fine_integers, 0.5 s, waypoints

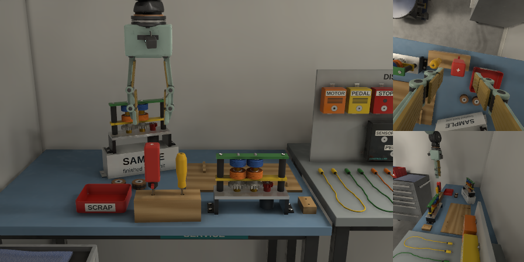R 779 415 281, 1 1 -100, 45 89 1, 70. Camera -236 840 563, 84 -47 -29, -49 -87 0
77931,41476,28062,7324,30475,109,7019

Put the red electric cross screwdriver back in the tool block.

77922,41432,28502,7360,30579,23,7022
